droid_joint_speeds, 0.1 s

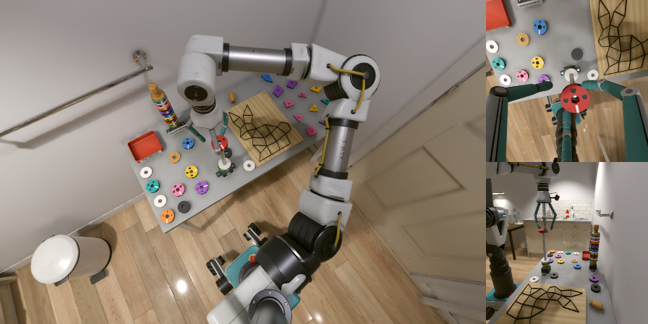R joints 142 49 -111 103 -62 96 11, 478 -183 1046, 0 0 -100, -77 -64 0, 59, tips 0 -36 199, 32 18 200, -32 18 200. Torso joints 225. Camera 163 -43 1720, 27 -23 -93, -64 -77 0

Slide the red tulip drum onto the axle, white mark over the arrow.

[-0.06, 0.07, -0.01, 0.10, -0.07, -0.10, 0.06, 0.75, 0.000, 0.000, 0.000, 0.000, 0.000, 0.000, 0.000, 0.000, 0.000, 0.000]
